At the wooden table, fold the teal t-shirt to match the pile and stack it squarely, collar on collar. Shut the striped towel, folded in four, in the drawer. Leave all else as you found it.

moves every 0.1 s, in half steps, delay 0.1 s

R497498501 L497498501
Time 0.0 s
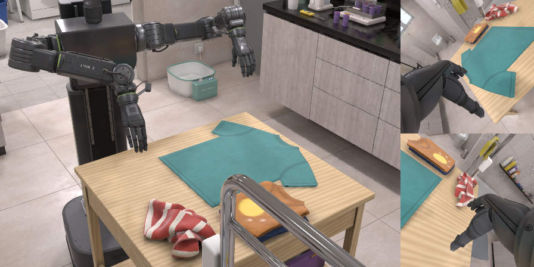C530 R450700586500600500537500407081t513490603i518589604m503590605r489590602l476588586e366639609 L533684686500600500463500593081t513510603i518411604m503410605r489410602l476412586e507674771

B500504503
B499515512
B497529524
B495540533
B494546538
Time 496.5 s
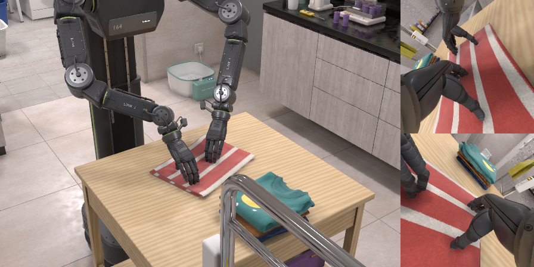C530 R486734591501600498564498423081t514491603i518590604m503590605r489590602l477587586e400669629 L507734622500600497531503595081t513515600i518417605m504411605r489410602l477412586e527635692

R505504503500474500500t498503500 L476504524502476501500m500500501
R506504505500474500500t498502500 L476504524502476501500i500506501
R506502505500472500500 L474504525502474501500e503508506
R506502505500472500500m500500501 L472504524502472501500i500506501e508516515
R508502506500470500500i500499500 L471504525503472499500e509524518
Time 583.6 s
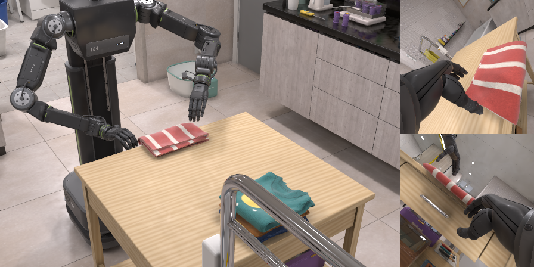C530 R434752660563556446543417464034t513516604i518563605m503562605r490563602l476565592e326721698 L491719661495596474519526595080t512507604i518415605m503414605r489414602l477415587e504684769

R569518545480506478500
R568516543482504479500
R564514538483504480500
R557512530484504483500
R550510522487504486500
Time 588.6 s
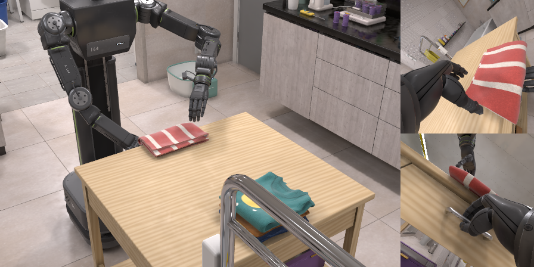C530 R468759659569526432519404482011t513530603i517551604m503555605r490556602l477557592e377724707 L492719662495596474519526595080t512507604i518415605m503414605r489414602l477415587e504684769

Rt501508497i500496499m500497499r500495500l500495500
Rt503525488i500488495m500493497r500499500l500499500
Rt505534481i499482492m500491496
Rt503526486i499488495m500494498r500497500l500497500
Rt502518492i499491497r500496500l500495500
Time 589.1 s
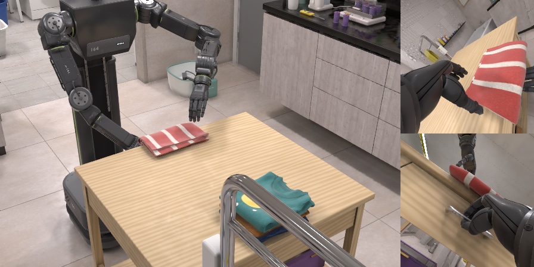C530 R468760658569527432519404482000t514536601i518545603m503546602r490551602l477553592e377724707 L492720661495596474519526595080t512507604i518415605m503414605r489414602l477415587e504684769

R497490505499500497500t502512495i499496498m500501501r500495500
Rt502508498i500498500m500502502
Rt504520490i500493497m500499500
Rt506532477i500485492m501495497
Rt507534477m501494497
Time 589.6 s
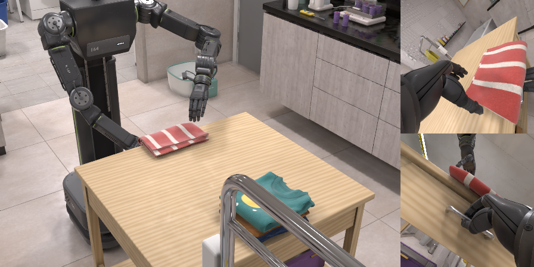C530 R468760659569526432518403482000t512535603i517543603m503545603r490546602l477548592e377724707 L492719661495596474519526595080t512507604i518415605m503414605r489414602l477415587e504683769

Rt507533477i499484492m500494498r500498500l500498500
Ri500484491
Rt507533477i500484491m500495498r500498500l500497500
Rt507534476i499483491m501495498r500498500
hold
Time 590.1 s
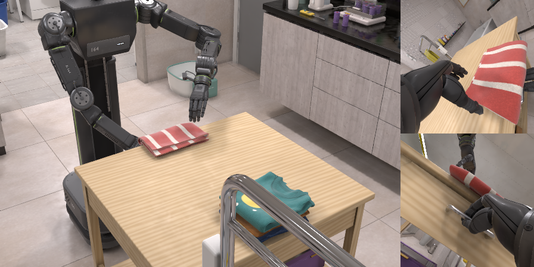C530 R468760659569526432518403482000t512537602i517542603m503541601r490544602l477546592e378724707 L492719661495596474519526595080t512507604i518415605m503414605r489414602l477415587e504684769

hold
R495494506i499483490l500499500
R493496510
R491498513
R487498516
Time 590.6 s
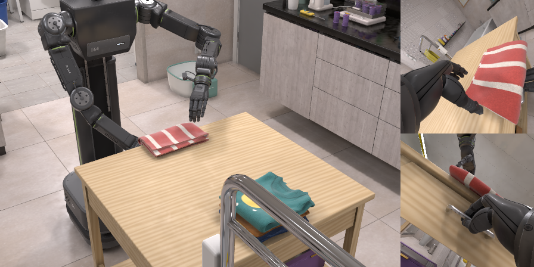C530 R468760659569525432518403482000t512537602i517542603m505540602r490542602l477544592e378724708 L492719661495596474519526595080t512507604i518415605m503414605r489414602l477415587e504683769

R486498518t508534476i499482490l501498499
R485496519m500495497r500499500
R484496521i499481489l501497499
R483496523
R482496526t507533477i499480488
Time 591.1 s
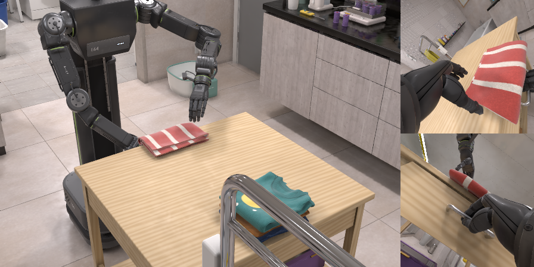C530 R466760662569526432518403482000t513538601i517542604m505541602r490541602l477543592e374726708 L492720661495596474519526595080t512507604i518415605m503414605r489414602l477415587e504684769

R481496528l500498499
R478496529
R478496529
R477496531
R477496531
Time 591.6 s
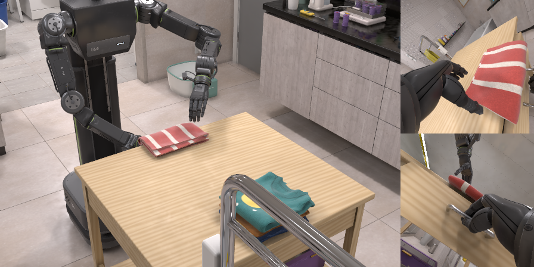C530 R463760667569526432519403482000t513538602i517543604m505541602r490541602l476543592e368728708 L492719661495596474519526595080t512507604i518415605m503414605r489414602l477415587e504684769

R476496533
R476496533
R476496533
R475496534
R476494533i499479487
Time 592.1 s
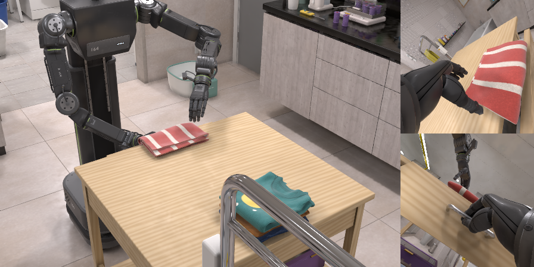C530 R459760673569526432519403482000t513538602i517543604m505541602r490541602l476543592e362730709 L492719661495596474519526595080t512507604i518415605m503414605r489414602l477415587e504684769

R476496533t508533477
R477496531
R478496529
R479496527
R480496526m499494497
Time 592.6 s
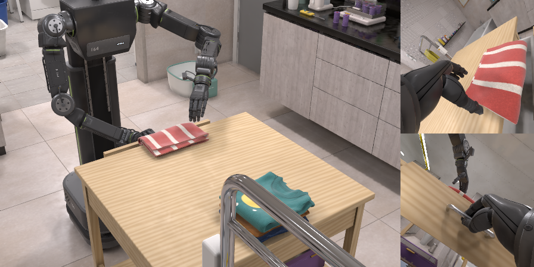C530 R455760679569526432519403482000t513538602i517543604m505541602r490541602l476543592e357731711 L492719661495596474519526595080t512507604i518415605m503414605r489414602l477415587e504684769

R483496525
R483496523
R485496519
R487496516
R490496511i499478487
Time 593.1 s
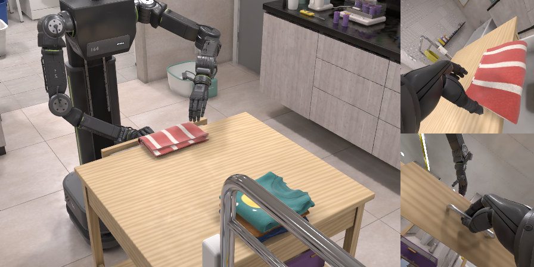C530 R453760683569526433519403482000t513538602i517543604m505540602r490541602l476543592e354732712 L492719661495596474519526595080t512507604i518415605m503414605r489414602l477415587e504684769

R492496507
hold
hold
Ri499478486
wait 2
R493496505
R491496509
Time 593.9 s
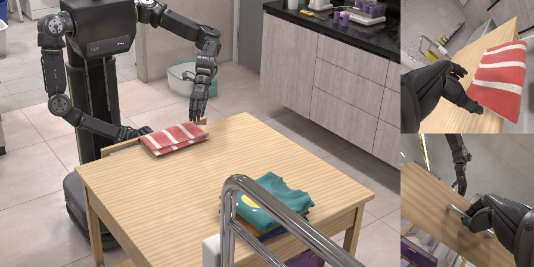C530 R452760684569526433519403482000t513538602i517542604m505540602r490541602l476543592e353732712 L492719661495596474519526595080t512507604i518415605m503414605r489414602l477415587e504684769

R488496514
R486496518
R485496519
R482496522e481506515
R481496524e478508520
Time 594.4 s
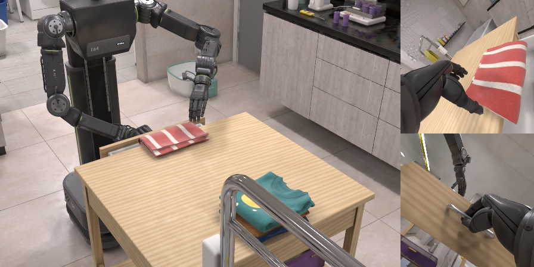C530 R450760686569526432519403482000t513538602i517542604m505540602r490541602l476543592e352733713 L492719661495596474519526595080t512507604i518415605m503414605r489414602l477415587e504684769

R479496527i499478486e476510524
R478496529t507534475
R478496529
R478496529
R477496531e477504522
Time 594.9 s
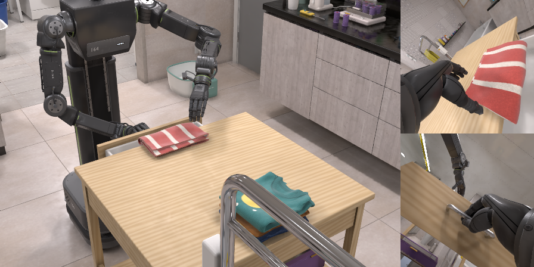C530 R447760691569526432519403482000t512538602i517542604m505540602r490541602l476543592e347734717 L492719661495596474519526595080t512507604i518415605m503414605r489414602l477415587e504684769

R477498531e477506526
R478498529e478506529
R479498527
R480498526
R481498524l501498500
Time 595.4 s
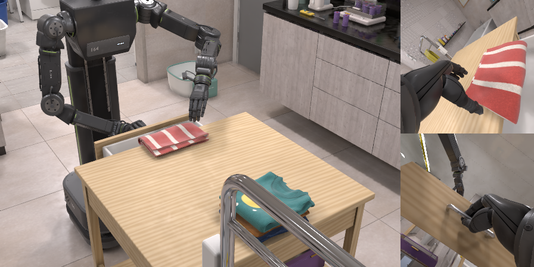C530 R443760697569526432519403482000t512538602i517542604m505540602r490541602l476543592e343735722 L492719662495596474519526595080t512507604i518415605m503414605r489414602l477415587e504684769

R482498522
R484498518i499477486
R485498515
hold
hold
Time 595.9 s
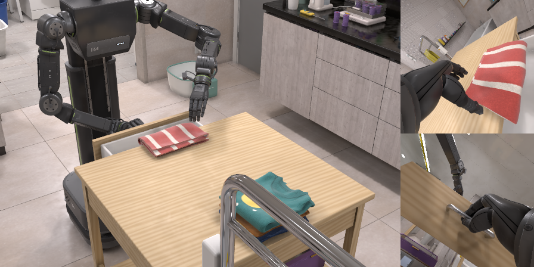C530 R441760700569526432518403482000t512538602i517542604m505540602r490541602l477544592e341736723 L492719662495596474519526595080t512507604i518415605m503414605r489414602l477415587e504684769

Ri499477485
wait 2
R493498505t505529482i499480488m499496498
R492498507t504525486i499483490m499498499l500499499
R489498512t504522489i499485492r500499500
R486498513t504519491i499486493m500499500l500498499e488502514
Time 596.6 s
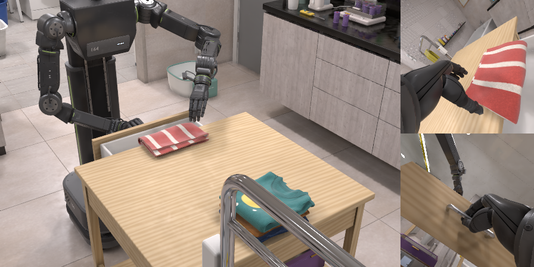C530 R441760701569526432518403482000t512538602i517542604m504540602r490541602l477544592e341736724 L492719661495596474519526595080t512507604i518415605m503414605r489414602l477415587e504684769

R484498517t504518492i499487494m500499500l500499500e484502521
R484498518t503517492e485502524
R483500520t503516493i499487494m500499500e484502521
R482500522i499487494e487500516
R482500522t503515493i499488494
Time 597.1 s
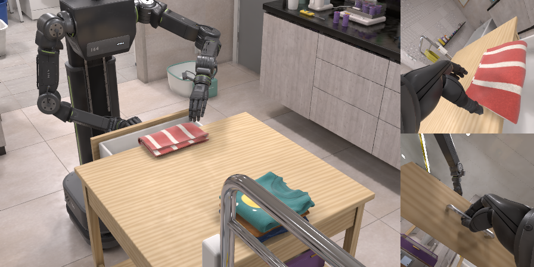C530 R439760704569526432518403482000t512537603i516543604m503541603r490540602l476544592e338736727 L492719662495596474519526595080t512507604i518415605m503414605r489414602l477415587e504684769

R483500520
R484500518
R485500519t502514494
R488500519
R490500515e490500515
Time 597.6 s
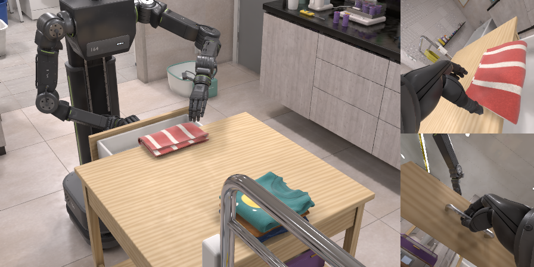C530 R436760707569526432518403482000t512537603i518542604m503541604r490540602l477544592e336736729 L492719661495596474519526595080t512507604i518415605m503414605r489414602l477415587e504684769

Rt503514494e493502514
R495500506l501499500
hold
Rt502514494
hold
